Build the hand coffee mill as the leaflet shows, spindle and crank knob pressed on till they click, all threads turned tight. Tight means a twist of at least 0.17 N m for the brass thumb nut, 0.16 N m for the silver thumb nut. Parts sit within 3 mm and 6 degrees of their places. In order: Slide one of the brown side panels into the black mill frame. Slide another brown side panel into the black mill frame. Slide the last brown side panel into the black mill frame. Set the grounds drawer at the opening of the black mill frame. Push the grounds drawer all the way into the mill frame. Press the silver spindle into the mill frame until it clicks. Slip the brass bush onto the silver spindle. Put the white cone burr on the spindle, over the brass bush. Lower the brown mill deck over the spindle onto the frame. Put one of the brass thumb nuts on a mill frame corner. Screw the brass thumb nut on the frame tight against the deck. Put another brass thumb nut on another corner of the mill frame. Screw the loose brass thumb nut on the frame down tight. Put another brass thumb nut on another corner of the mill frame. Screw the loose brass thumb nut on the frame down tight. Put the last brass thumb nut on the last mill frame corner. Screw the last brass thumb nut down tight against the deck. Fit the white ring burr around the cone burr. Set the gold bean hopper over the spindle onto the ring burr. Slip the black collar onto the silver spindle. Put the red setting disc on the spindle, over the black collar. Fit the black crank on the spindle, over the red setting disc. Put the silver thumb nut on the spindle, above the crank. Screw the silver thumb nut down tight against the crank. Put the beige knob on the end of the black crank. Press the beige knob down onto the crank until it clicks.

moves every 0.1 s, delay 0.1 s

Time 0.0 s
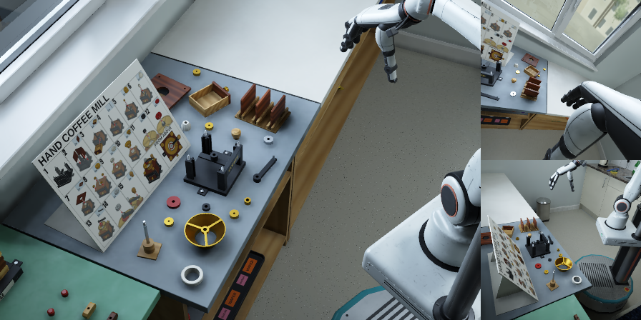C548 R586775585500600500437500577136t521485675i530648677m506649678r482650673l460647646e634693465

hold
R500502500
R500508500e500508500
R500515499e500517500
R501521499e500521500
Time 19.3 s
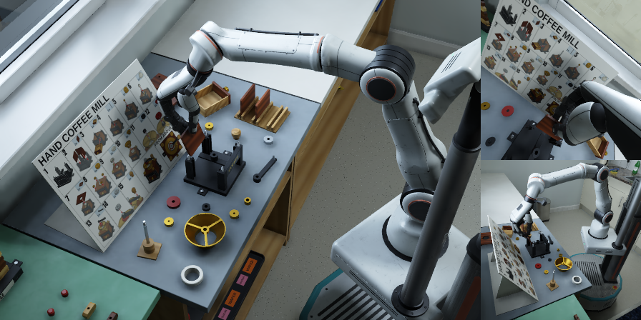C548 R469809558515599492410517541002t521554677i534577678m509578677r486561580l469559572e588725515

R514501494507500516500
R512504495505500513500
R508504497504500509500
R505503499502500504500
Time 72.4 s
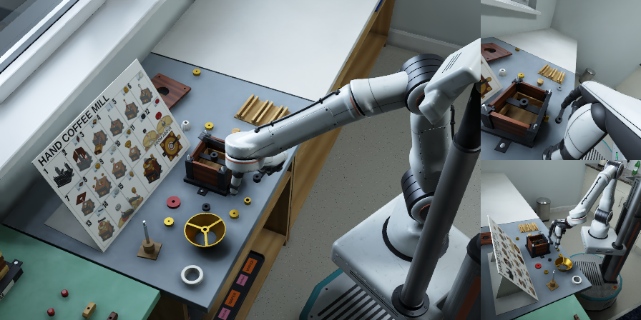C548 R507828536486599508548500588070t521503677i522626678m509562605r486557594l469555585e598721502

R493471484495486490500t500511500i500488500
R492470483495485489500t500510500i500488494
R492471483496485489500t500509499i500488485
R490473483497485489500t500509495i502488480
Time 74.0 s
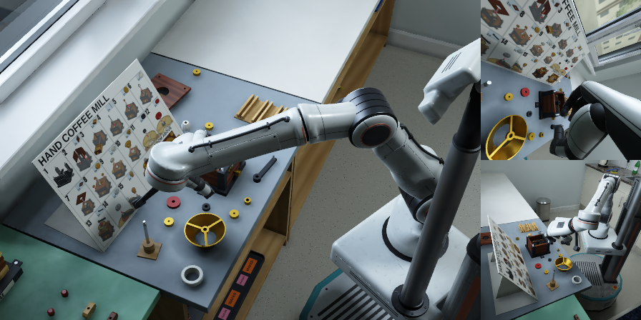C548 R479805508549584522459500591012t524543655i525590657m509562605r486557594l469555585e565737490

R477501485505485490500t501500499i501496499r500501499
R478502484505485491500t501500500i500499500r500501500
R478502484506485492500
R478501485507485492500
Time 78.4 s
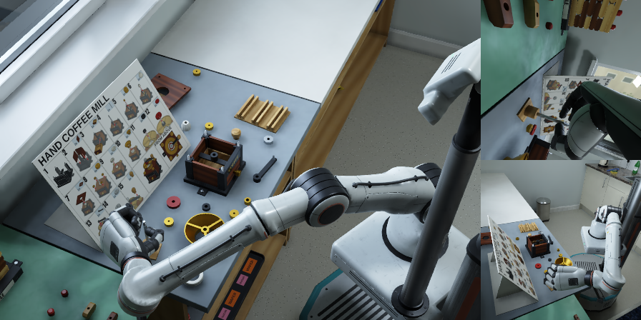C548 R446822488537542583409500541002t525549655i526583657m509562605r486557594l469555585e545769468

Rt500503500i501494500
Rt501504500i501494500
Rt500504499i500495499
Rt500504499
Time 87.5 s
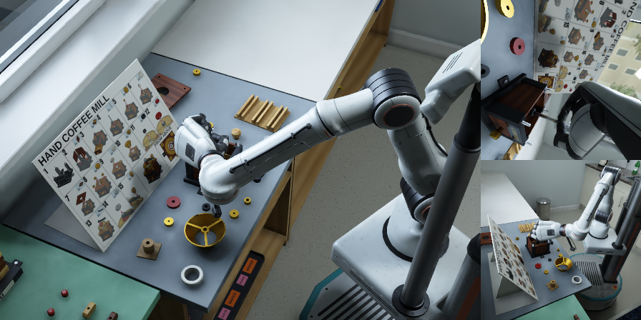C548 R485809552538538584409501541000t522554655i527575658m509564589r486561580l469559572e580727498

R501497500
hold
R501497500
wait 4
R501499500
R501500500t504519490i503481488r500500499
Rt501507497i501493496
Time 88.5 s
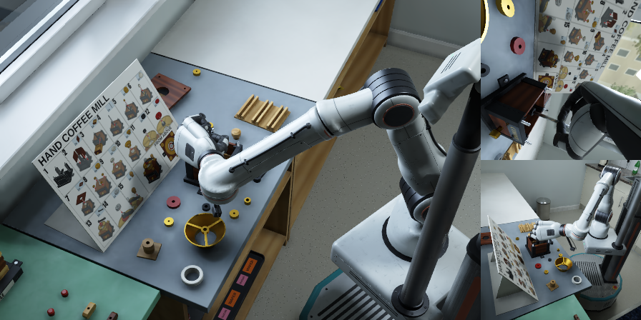C548 R485809552538538584409501541000t523554655i527575658m509564589r486561580l469559572e580727498

Rt500499500i500501500r500500501
Rt500498500r500500501
Rt500498500i500503500
Rt500497500i499503500
Rt501494500i499508500m500499505r500499502l500499502
Rt501490500i498512499m500499508l501497508
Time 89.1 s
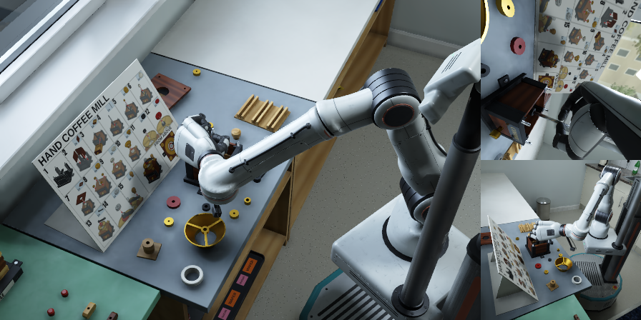C548 R485809552538538584409501541001t523550655i526580658m509563591r486560581l469559573e580727498

Rt501493500m500500508r500497509l500499506
Rt501497499m500500509r500499506l501499503
Rm500499507r500499504l501500502
Rm500499505r500500503l501500502
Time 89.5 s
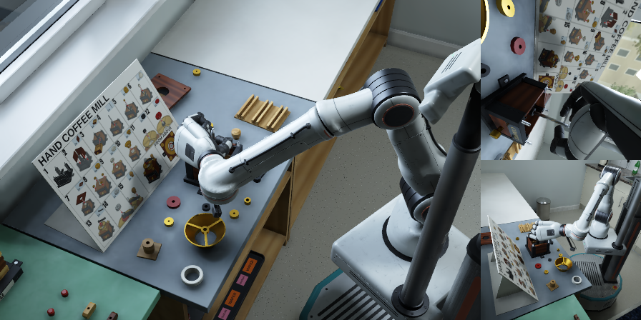C548 R485810552538538584409501541012t524543654i525590657m509562602r486558588l469557579e580727498

Rm500500503l500500502
Rr500500503l500500502
Rr500500503l500500502
Rl501500502
Rr500499502
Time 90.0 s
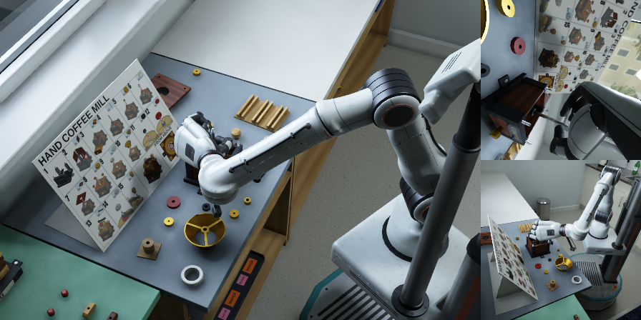C548 R485810552538538584409501541012t524543654i525590657m509562605r486558593l470557583e580727498

R501498500l501499501
R501492500l500499501
R502485500l500499501
R502479499499501501500
R503478498497503502500t500498500i499503499
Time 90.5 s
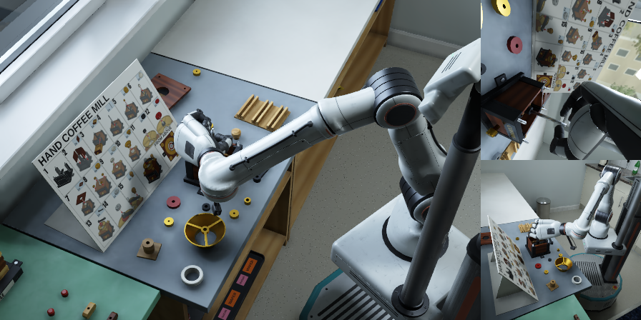C548 R485805552538538584409501541012t524543654i525590657m509562605r486557594l470555584e583726498

R505480496494505503500t500497500i499504499
R507483495490508505500
R509484493488510507500i500501500
R510482492487510508500
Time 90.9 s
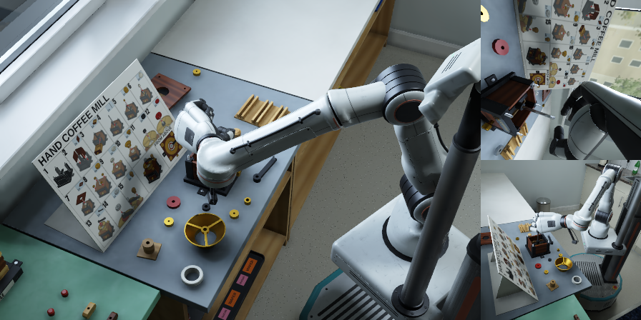C548 R488798550543550575413501549016t524540654i524594656m509562605r486557594l470555584e587725499

R510482491487510508500
R510484492488511509500
R510490492488512510500
R511496492488511510500
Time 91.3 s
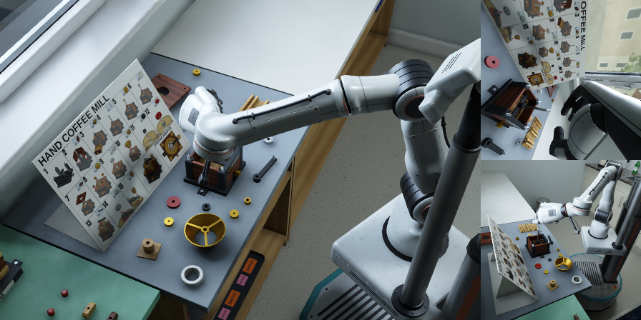C548 R492792545546569556422501562017t524540654i524594656m509562605r486557594l470555584e592723501

R512502492489511511500
R512508492489511511500
R511514492489511511500
R512518493490511512500
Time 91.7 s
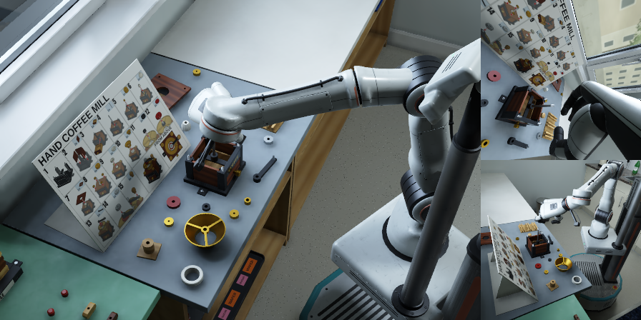C548 R496795540540584535433501575017t524540654i524594656m509562605r486557594l470555584e598721502

R513520492491511513500
R513519491491510513500
R513520491492510513500
R513520492492511514500
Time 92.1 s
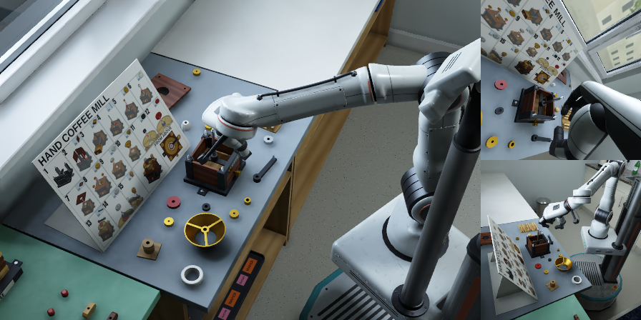C548 R501805535527595517446500584017t524540654i524594656m509562605r486557594l470555584e607720503

R513520492493511514500
R513520491493511514500
R514521490494510515500
R514521490495510515500
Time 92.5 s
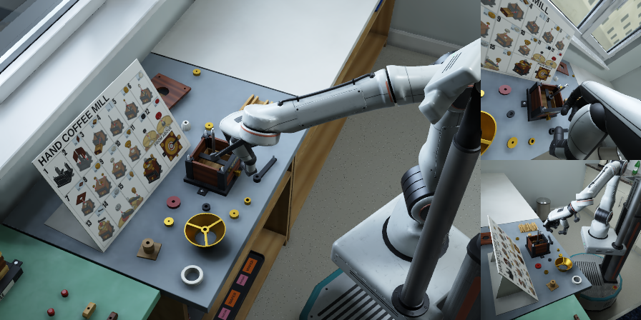C548 R505815530507600503462500592017t524540654i524594656m509562605r486557594l470555584e618719503

R514521490495511515500
R514522490495511515500
R514522490496511515500
R513521490497510515500
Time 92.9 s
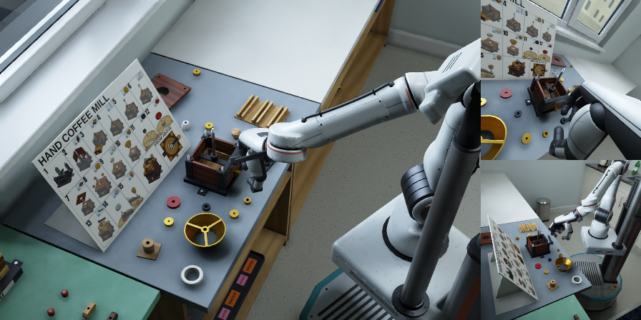C548 R510825525484599497477500597017t524540654i524594656m509562605r486557594l470555584e627720504

R510517491498508512500
R508513494498506508500
R505508497499504505500
R503503498499502503500
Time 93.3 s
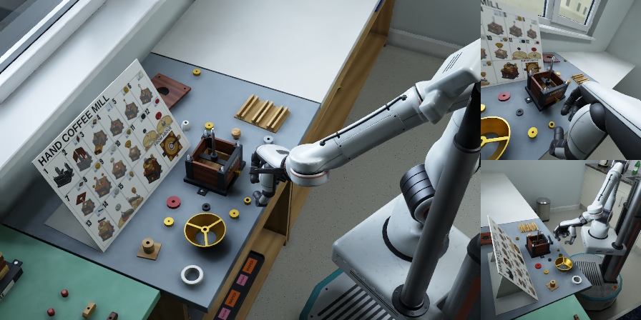C548 R513832522468595497488499599017t524540654i524594656m509562605r486557594l470555584e631721505

R501501499499501501500
hold
R501500501
hold
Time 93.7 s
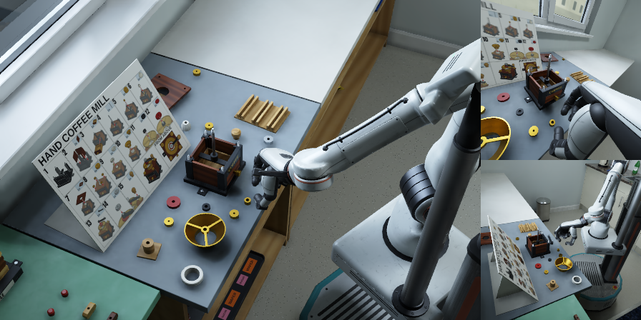C548 R513833521466594497490500599017t524540654i524594656m509562605r486557594l470555584e631721505

hold
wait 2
R498503502
R494508505
R490514508
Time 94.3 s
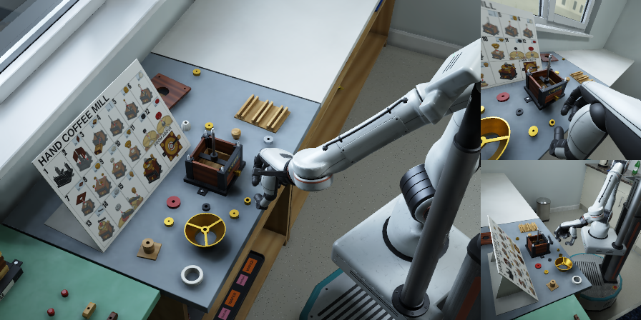C548 R513834522466594497490500599017t524540654i524594656m509562605r486557594l470555584e628720505

R488518510
R491522508
R495523504
R499519502
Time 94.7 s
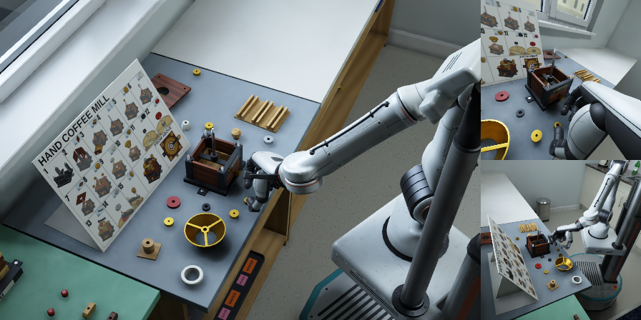C548 R508842525466594496490500599017t524540654i524594656m509562605r486557594l470555584e617719503

R501512501
R501506501
R501501500
hold
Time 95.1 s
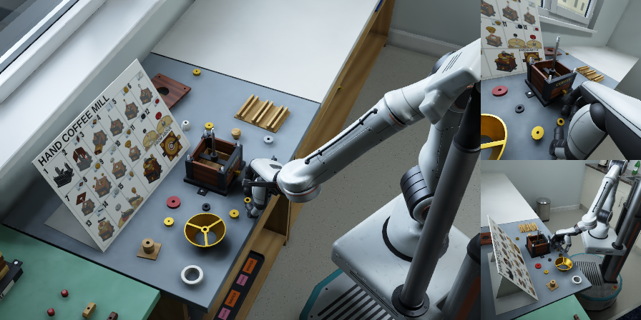C548 R508847525466594496490500599017t524540654i524594656m509562605r486557594l470555584e614720503

hold
hold
R500501501
R500503501
R501504500
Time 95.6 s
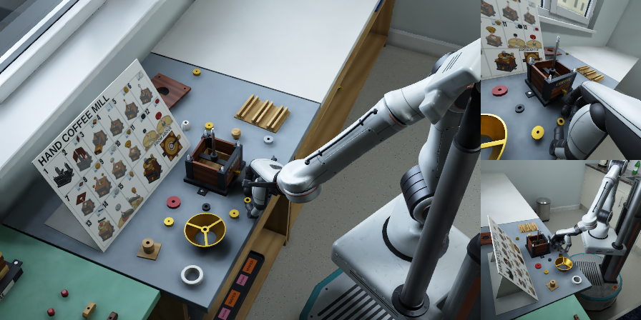C548 R508848525466594496490500599017t524540654i524594656m509562605r486557594l470555584e614720503

R501499500
Rt500499501
hold
hold
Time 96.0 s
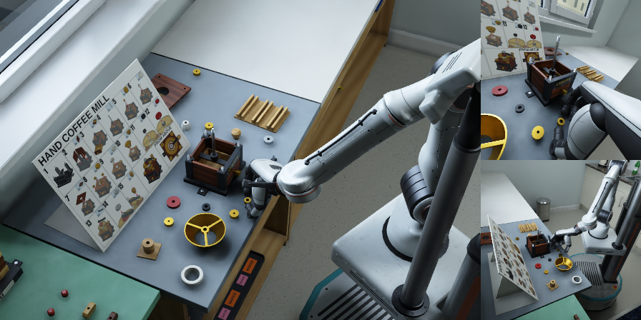C548 R508848525466594496490500599017t524540655i524594656m509562605r486557594l470555584e614720503

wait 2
Rt500503500i500497500
Rt500505500i500495500
hold
Rt500503500i500495500
Ri501495500
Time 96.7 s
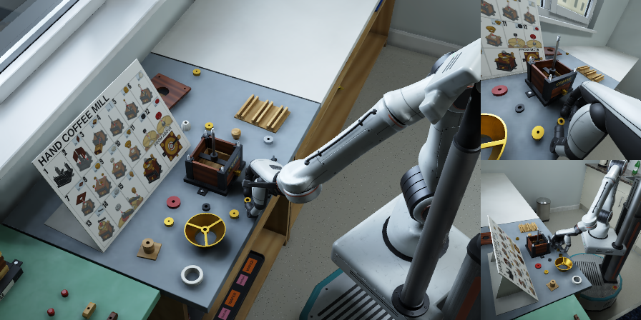C548 R508848525466594496490500599010t524544655i525589656m509562605r486557594l470555584e614720503

Rt500502500i501495500
Rt500503500i501495500
Rt500503500i500495500
Rt500499500i500498500
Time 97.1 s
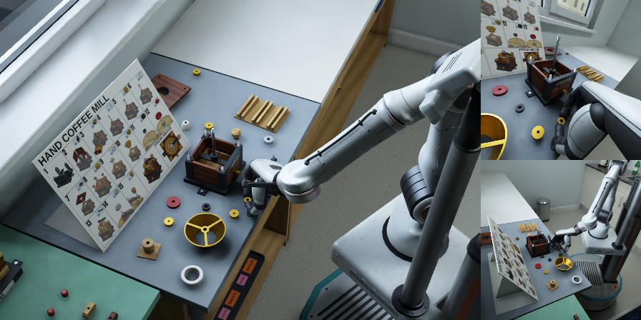C548 R508848525466594496490500599005t524547655i526583657m509562605r486557594l470555584e614720503

Rt500501499i500499499m500500499r500500499
Rt501503498i501497497m500500496r500500496l501501497
Rt501506498i501495497m500499495l501501496
Rt500503499i500497499m500500495r500500496
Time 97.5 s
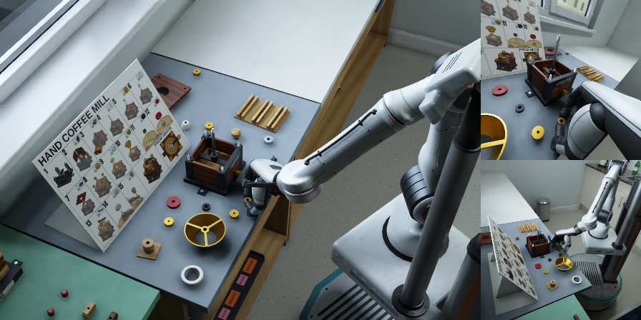C548 R508848525466594496490500599004t525547654i526582656m509562602r486557591l470556582e614720503

Rt500502500i500498500m500500495r500500496l501501496
Rm500500496r500500496
Rm500500496r500501496l500501497
Rm500501498
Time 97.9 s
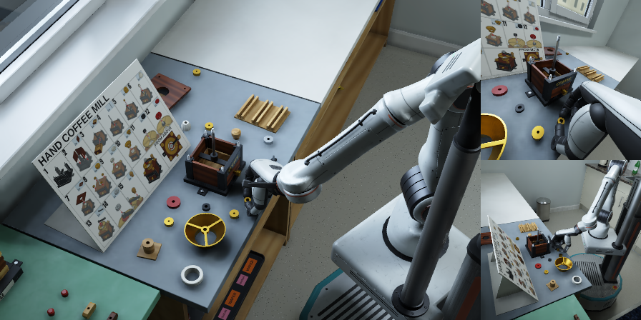C548 R508848525466594496490500599004t524547654i526583657m509562596r487557586l470557577e614720503

R501499500
R501492501r499502499
R500483502
R498470504500499500500
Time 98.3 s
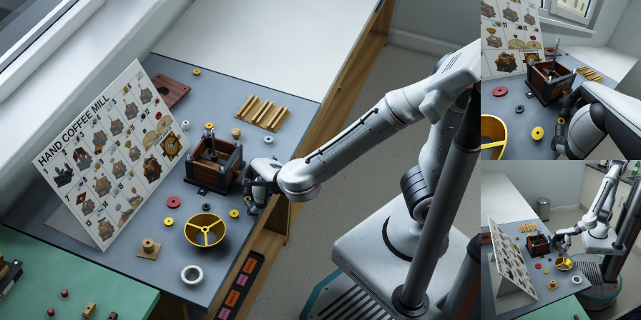C548 R508844526466594496490500599004t524547654i526583657m509563595r486559585l470558577e617719503

R495459506501498500500
R494451507501498500500t500503499i500496499
R494449508500498500500t501504499m500500499r500501499l500500499
R494448508500498500500i501495498m500500498r500501498l500501498
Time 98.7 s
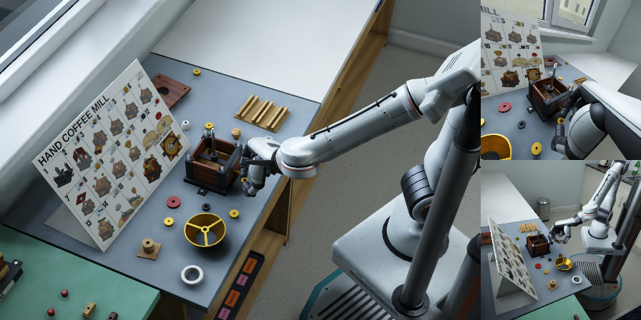C548 R505824528466594496487499599004t524547654i525582657m509563595r486559584l469558576e629720504

R494448508500497500500t501505498m500501497r500501497l500501497
R492448510500497500500t501505498i501495497m500501497r500501497
R490451513501497500500t501506498i501494497m500501497r499501497l500501498
R482461520501494500500
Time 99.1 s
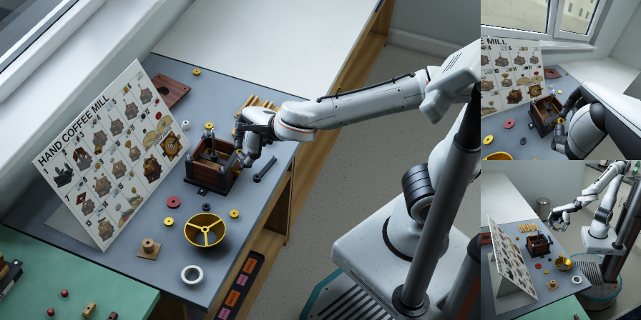C548 R501801533466594495482499598004t524548654i526582657m509564591r486560581l469559573e634721503

R474472528501492500500t501505499i501495498
R470485534501491500500t501505498m500500499r500501499
R470495534502490501500t501506498
R477502527502492502500i501494497
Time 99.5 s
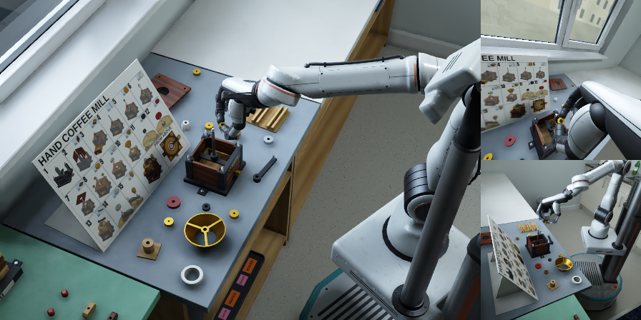C548 R488794545469594491468499595003t524548654i526582657m509564589r486561580l469559573e624720501

R486504517501496502500
R494504508
R499504502501500501500
Rt501504498i501495497
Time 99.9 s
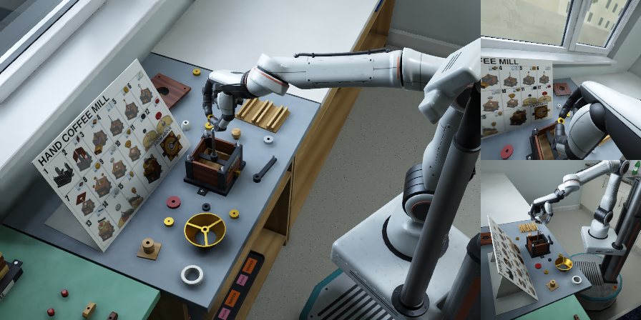C548 R484795550468594490464498593003t524548654i526582657m509564589r486561580l469559573e620720502

R501502500t501502499i501497498
Rm500499502r500499502l501499501
Ri500498499m500499504r500499503l501499502
Rm500499504r500499503l501499503
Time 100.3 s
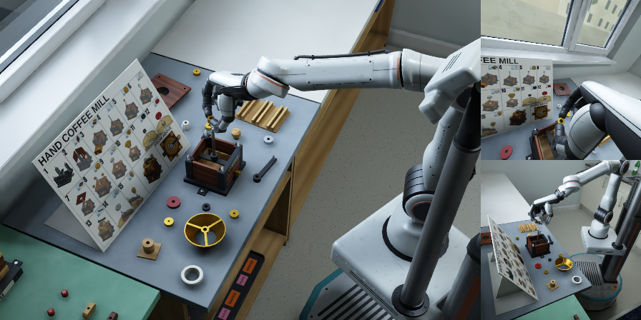C548 R484796550468594491465497593004t524547654i526582656m509563591r486560581l469559574e620720502

Rm500500503r500499502l501499502
hold
hold
R502505501
R503512501
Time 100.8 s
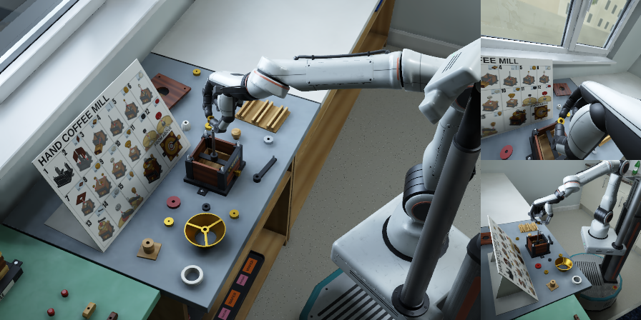C548 R484796550468594491465497593004t524547654i526582657m509563594r486559583l469558576e620720502

R503515502
R502513502
R502509501
R501504501
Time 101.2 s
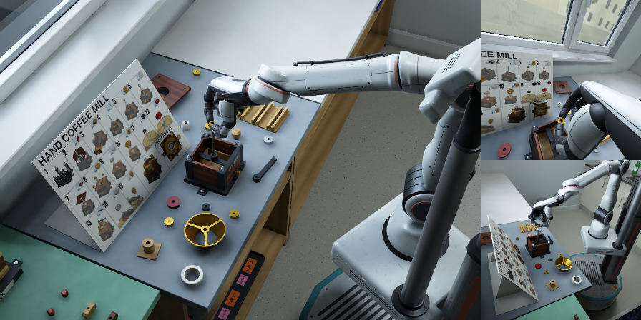C548 R485802551468594491465497593004t524547654i526582657m509563594r486559583l469558576e619720502

R501501501
R501502501
R501503501
R501503501
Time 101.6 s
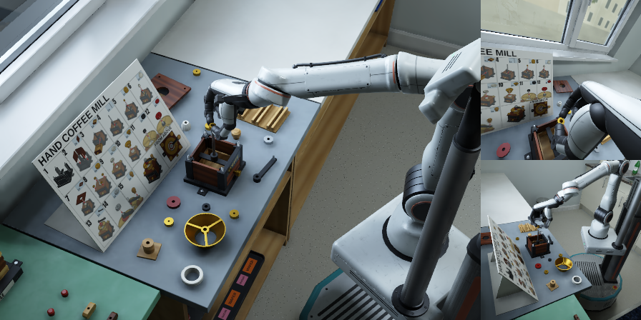C548 R485804551468594491465497593004t524547654i526582657m509563594r486559583l469558576e618720502

hold
hold
R501499500
hold
hold
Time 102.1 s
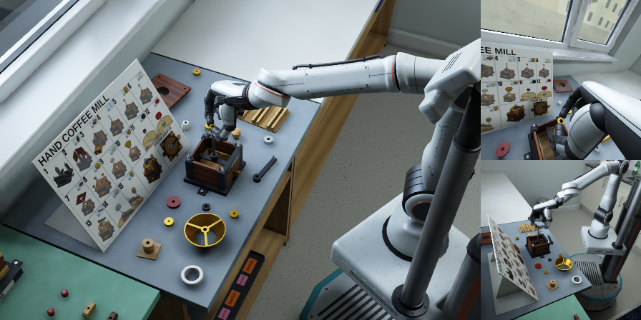C548 R485805551468594491465497593004t524547654i526582657m509563594r486559583l469558576e618719502

R501506500
R501514500
R501521500
R501525500
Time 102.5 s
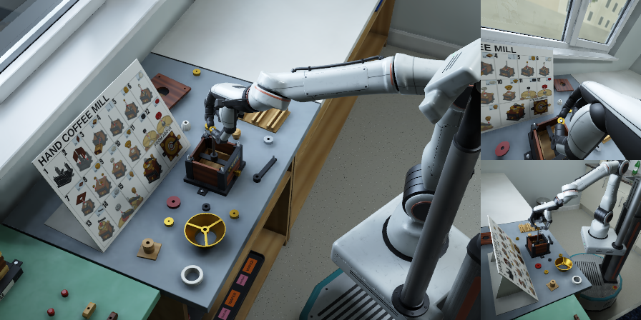C548 R485809551468594491465497593004t524547654i526582657m509563594r486559583l469558576e617719503

R501527500
R501527500t500502500m500500501r500500501l501500501
R500525500500500501500i501496499
R501523500
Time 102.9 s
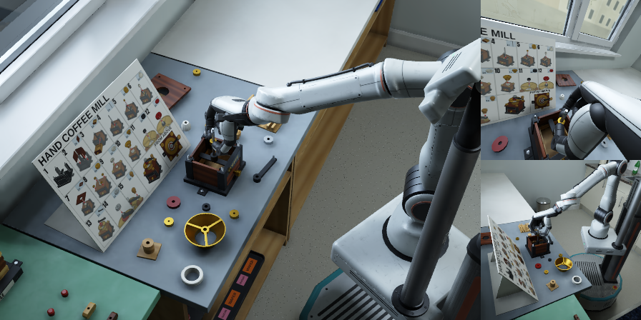C548 R485821551468594490464497593004t524547654i526582657m509563594r486559584l470558576e612720504

R501516500t501503499i501496498m500500499r500500499l500500499
R501510500i500497498
Rt500501500i500499500m500500499r500500499l501500500
R501500500t500499500i500501500m500500501r500500501l500500501
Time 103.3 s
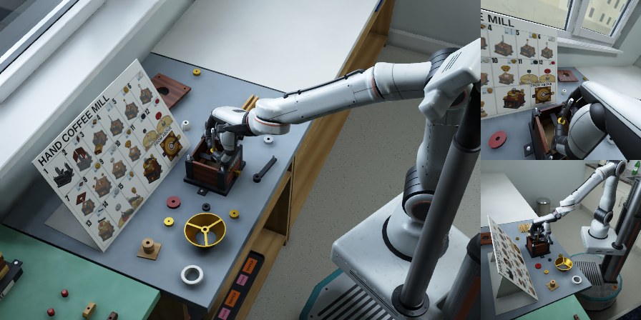C548 R485828551467594490464497593004t524547655i526582657m509563594r486559584l469557576e609720505

Rt500498500i500502500l500500501
Rt500498500i500502500
Rt500497500i500502500
Rt500496500i499506500m500499503r500499502l501500502
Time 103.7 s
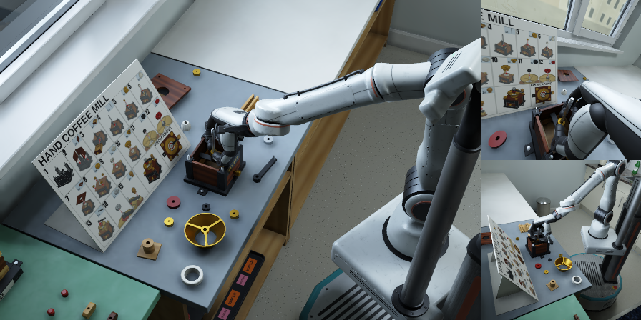C548 R485828551467594490465497593007t524545655i526584657m509563595r486559585l469557577e609720505

Rt500498500m500499507r500498504l501498504
Rm500499508r500499507l501498505
Rt501501500m499500506r500499506
Rr500500503l500500503
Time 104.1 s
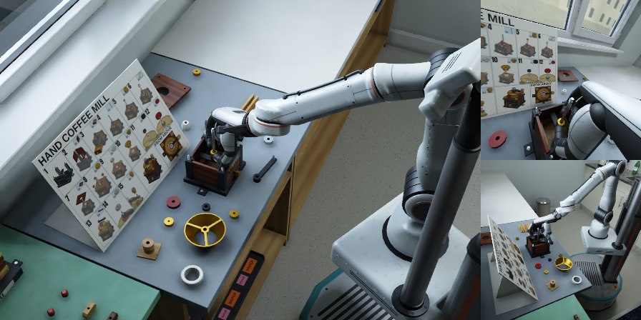C548 R485828551467594491465497593012t524543655i525590657m509561603r486557591l470555582e609720505

Rt500501500m500501502r500500502l500500502
hold
Rm500500501l501500501
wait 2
R501492500
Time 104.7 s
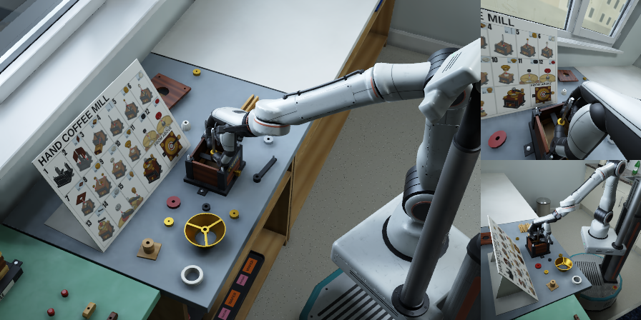C548 R485828551467594491465497593011t524544655i525590657m509562605r486557594l470555584e609720505

R501483500
R501472500
R501463500
R501457500
